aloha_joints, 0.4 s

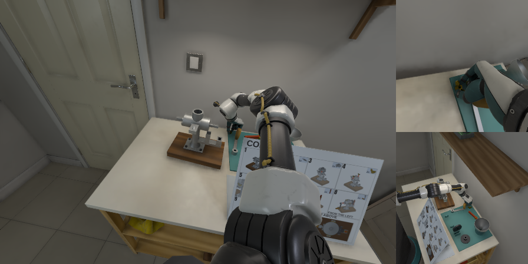R joints -45 109 47 -83 51 -98, 337 -775 25, 0 -1 -100, -25 -97 1, 6, tips 14 29 124, 16 55 125, 6 43 72, -10 40 63, -21 39 57. Torso joints 260. Base. Head -52 34. Camera 100 -76 549, 45 -64 -62, -78 -62 8
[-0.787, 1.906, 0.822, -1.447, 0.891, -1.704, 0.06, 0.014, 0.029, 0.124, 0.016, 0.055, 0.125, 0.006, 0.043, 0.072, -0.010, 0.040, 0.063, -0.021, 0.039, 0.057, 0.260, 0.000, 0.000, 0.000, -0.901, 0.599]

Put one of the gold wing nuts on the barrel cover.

[-0.775, 1.903, 0.825, -1.456, 0.897, -1.705, 0.00, 0.016, 0.041, 0.121, 0.018, 0.045, 0.121, 0.006, 0.044, 0.067, -0.010, 0.040, 0.059, -0.021, 0.040, 0.054, 0.260, 0.000, 0.000, 0.000, -0.900, 0.599]
